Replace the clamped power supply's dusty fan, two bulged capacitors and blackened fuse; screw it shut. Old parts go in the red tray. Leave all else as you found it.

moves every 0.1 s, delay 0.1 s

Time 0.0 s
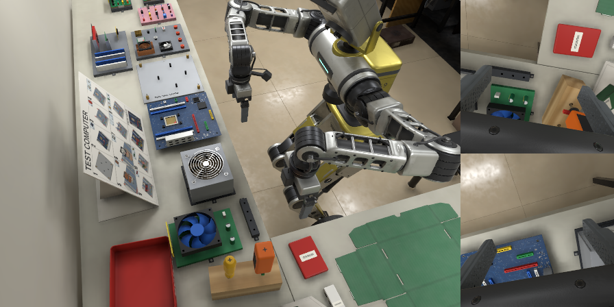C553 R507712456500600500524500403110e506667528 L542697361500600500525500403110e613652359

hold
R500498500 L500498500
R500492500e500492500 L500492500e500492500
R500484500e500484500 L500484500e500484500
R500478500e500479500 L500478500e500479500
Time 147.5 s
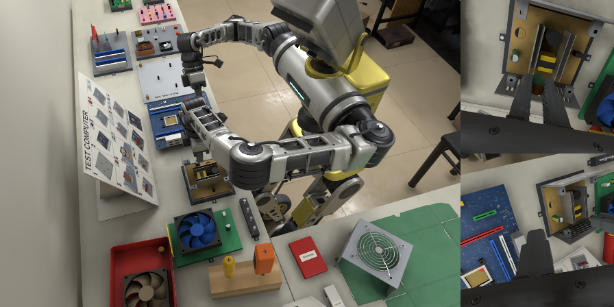C553 R475709453515587452526450417000e504687535 L474720410498600499529500404015e510645350

L476496451499500503500e511500474
L476497451499500503500e512501475
L476499451499500503500e511501479
L476502450499500503500
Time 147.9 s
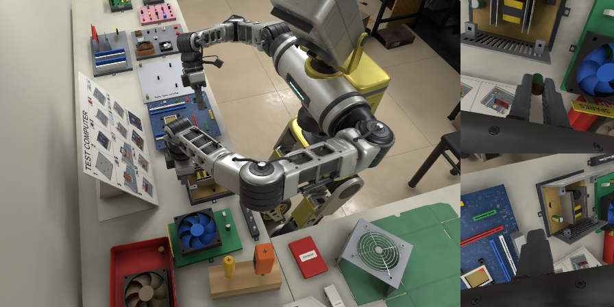C553 R475709453515587452526450417000e504687535 L463718385493600498529500404015e515645338

L476503450499500503500
L476505451499500503500
L476507451499500503500
L476509452499500503500
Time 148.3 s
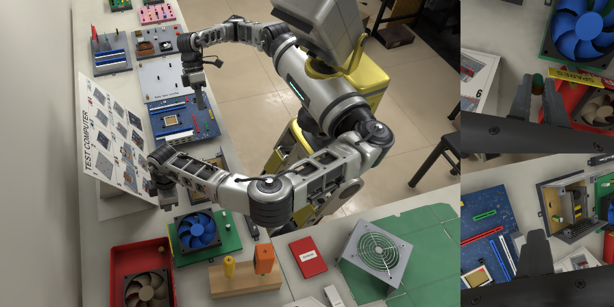C553 R475709453515587452526450417000e504687535 L453720364489599497529500404015e519648331

L476509451499500503500e502508497
L477509453499500503500
L480507460499500503500
L486506470499500502500
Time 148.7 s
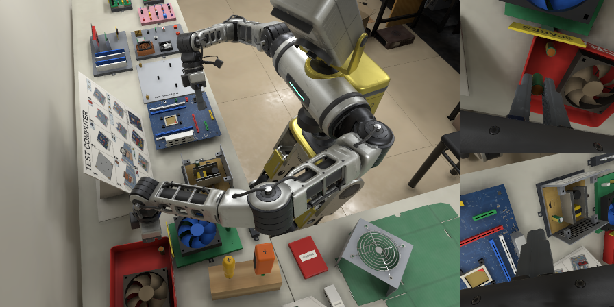C553 R475709453515587452526450417000e504687535 L443724343485599496529501404015e520653329

L492503484
L497502495
L499500500
hold
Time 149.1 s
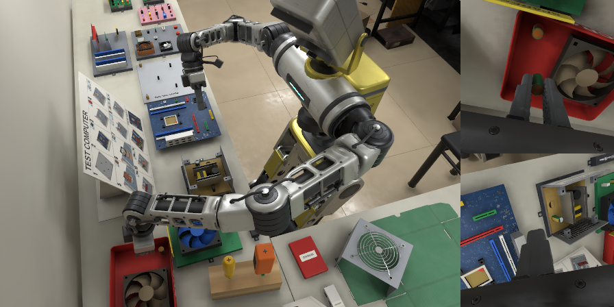C553 R475709453515587452526450417000e504687535 L440725336484599495529500404015e519656330

hold
hold
L500513500
L500527500
L500536500
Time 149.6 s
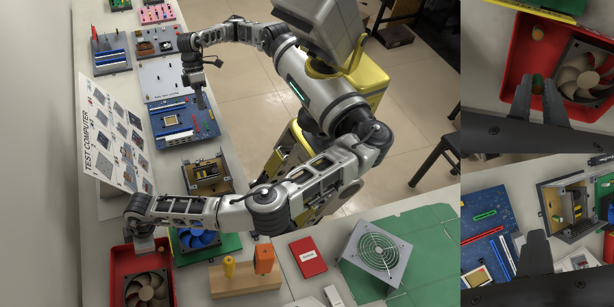C553 R475709453515587452526450417000e504687535 L440729336484599495529500404015e519657330

L500535500500500501500
L501527501
L500518500500500500510
hold
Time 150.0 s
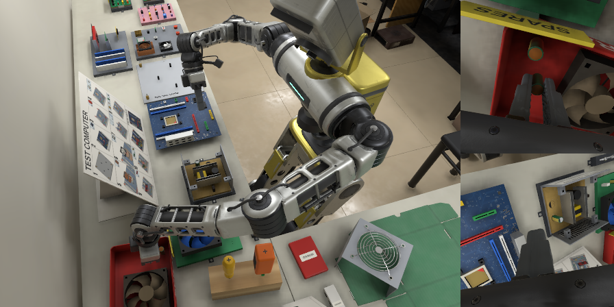C553 R475709453515587452526450417000e504687535 L440742337483598496529501404015e518666333

L500503500
hold
hold
hold
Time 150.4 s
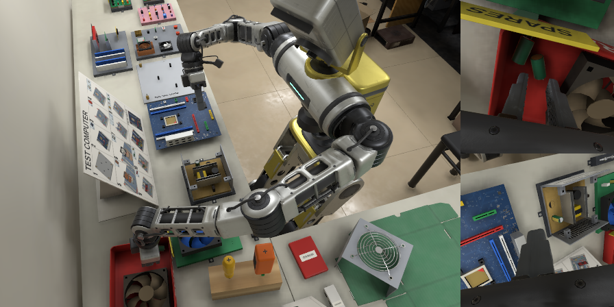C553 R475709453515587452526450417000e504687535 L440743336484599496529501404025e518667334

hold
hold
L500485500e502486496
L502470501
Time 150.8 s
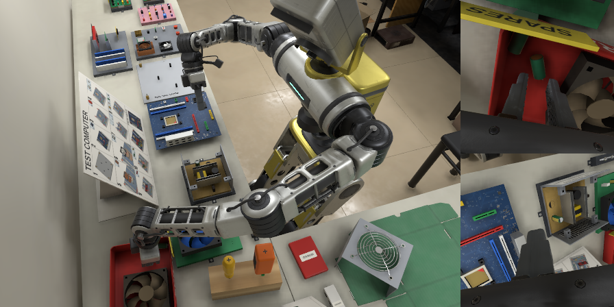C553 R475709453515587452526450417000e504687535 L440743336484599496529501404025e518667334

L512464505500500499500
L524468510501500498500
L536477514501500497500
L545488518501500496500
